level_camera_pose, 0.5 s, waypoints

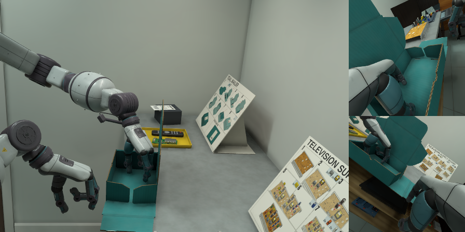R -221 574 882, 11 99 2, 98 -12 14, 34, tips 22 19 153, 22 93 154, 8 54 92. L -80 596 1143, -1 100 -2, -76 1 65, 37, tips 22 -18 153, 21 -98 154, 9 -54 91. Base. Camera 1439, 3 31 95, 100 -8 0
R445644470511599502598488514034t500500500i500500500m500500500 L480649536499600498424501565037t500500500i500500500m500500500 B500500500

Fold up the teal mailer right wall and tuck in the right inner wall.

R432667462529596505594471519040t500497500i499506500m500500502 L479654536496600500424498565038i501500500
